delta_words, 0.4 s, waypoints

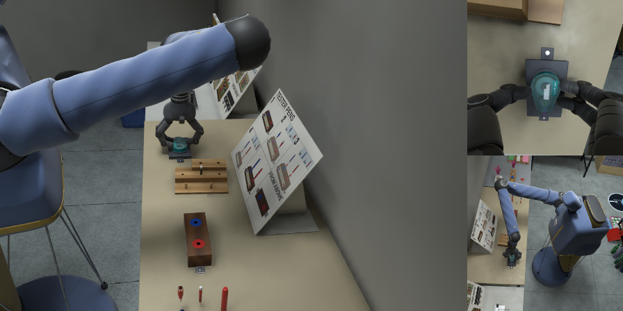R -144 766 1227, 0 100 0, -99 0 -15, 43, tips 0 -34 159, 15 33 161, -15 31 160. Base. Camera 797, 4 55 84, 100 -7 0

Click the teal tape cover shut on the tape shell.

R down 12 tipaway 0 close 15t500516493i500485495m500487496 B500500500
